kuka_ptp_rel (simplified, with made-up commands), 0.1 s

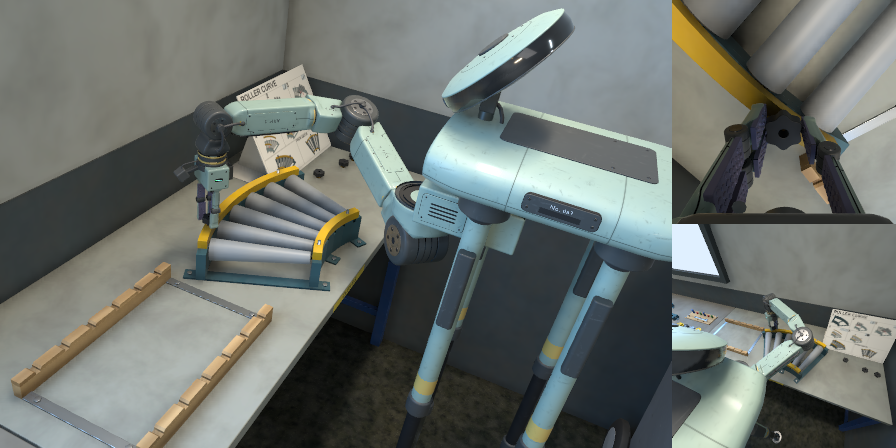R joints 46 110 -84 102 -69 92 1, 707 65 902, 0 0 -100, -83 55 0, 33. Torso joints 577. Base. Camera 33 1082 1668, 28 -80 -53, -90 -41 14

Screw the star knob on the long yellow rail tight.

PTP_REL {A1 0.08, A2 0.59, A3 -0.40, A4 0.06, A5 0.50, A6 -0.51, A7 12.64}
GRIP(23.7)
